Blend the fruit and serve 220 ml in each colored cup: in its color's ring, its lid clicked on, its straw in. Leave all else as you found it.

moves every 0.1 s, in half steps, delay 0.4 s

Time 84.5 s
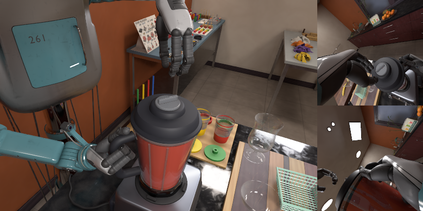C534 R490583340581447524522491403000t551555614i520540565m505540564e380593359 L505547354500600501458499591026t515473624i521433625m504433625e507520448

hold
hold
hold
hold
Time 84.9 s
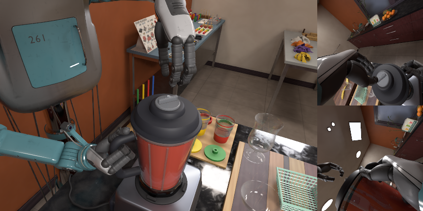C534 R490583340581447524522491403000t551555614i520540565m505540564e380593359 L505547347500600501458500591026t515473624i521433625m504433625e502519439

L504502498
L506502495
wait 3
L500530502500498500500
L499558506500494500500
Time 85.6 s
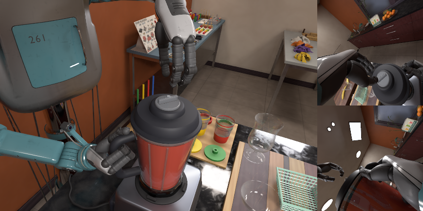C534 R490583340581447524522491403000t551555614i520540565m505540564e380593359 L506548347500600500458500591026t515473624i521433625m504433625e502519439

L500562504
L502546500
L502526500
L500510500
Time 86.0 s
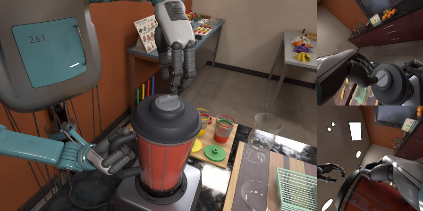C534 R490583340581447524522491403000t551555614i520540565m505540564e380593359 L505552347501600501457500590026t515473624i521433625m504433625e502520439

hold
L502502498
Lt500498500i500503500m500503500
Lt500496500i500505500m500505500
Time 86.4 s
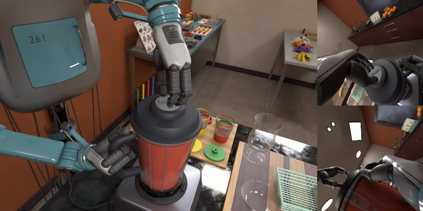C534 R490583340581447524522491403000t551555614i520540565m505540564e380593359 L505560348501600500455500589026t515473624i521433625m504433625e503526440

Li500505500
Lt500496500i500506500m500505500
Lt500496500i500506500m500505500
Li500507499m500505500
Lt500496500i500507499m500505500
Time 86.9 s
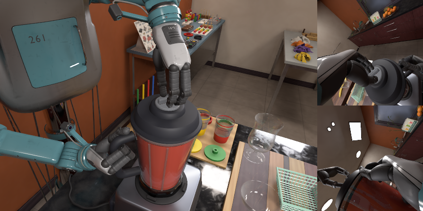C534 R490583340581447524522491403000t551555614i520540565m505540564e380593359 L505560348501600500455500589019t515470624i521436626m504437625e503526440

Lt500496500i500506500m500505500
Lt500496500i500501500m499500500
Lt499500500i500501499m500501499
Lt501488496i500509496m500505497
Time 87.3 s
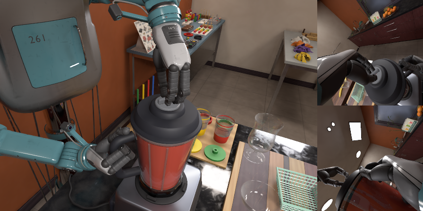C534 R490583340581447524522491403000t551555614i520540565m505540564e380593359 L505560348501600500455500589010t515467624i521442626m504442625e503526440

Lt502476490i499518493m501510496
Lt504468484i498524489m501513494
hold
Lm500512494
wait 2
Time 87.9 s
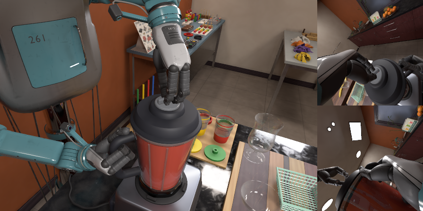C534 R490583340581447524523490403000t551555614i520540565m505540564e380593359 L505560348501600500455500590004t516463624i522445625m504444625e503526440

L502498500
R506508497 L502494500
L502492500
R506510499 L502490500
L502488500
R504512500 L502484500
L502482500
L502478500
L502474500
R506510497 L502488500e500486500
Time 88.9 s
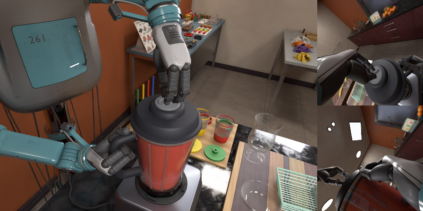C534 R490583339581447524522490403000t551555614i520540565m505540564e380593359 L505560348500600501455499589003t515463624i522445626m503444625e503526440

R506508497 L504486498
R506506497 L504478498
L502474498
R506506495 L502474498
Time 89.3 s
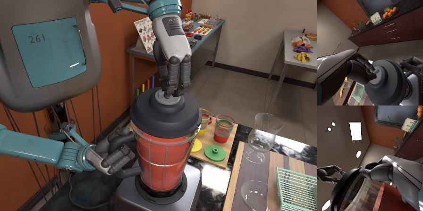C534 R489583340581447524523490403000t551555614i520540565m505540564e380593359 L505556348501600500455500590003t515463624i521445626m503445625e503524440

L502484498
hold
hold
L478504526500512500500
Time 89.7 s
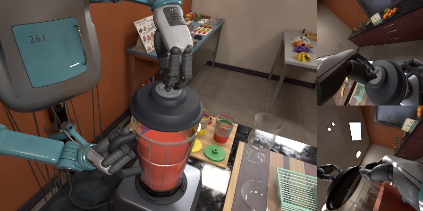C534 R490583340581447524522491403000t551555614i520540565m505540564e380593359 L505551348500600500455500590003t515463624i521445626m503445625e503521440

L453510554500526500500
Rt479511497i500503498m501501500 L440512572500534502500i498524488
Rt477511498i500503497 L433514578500538502500e534514567
Rt477512498 L429514581500540502500
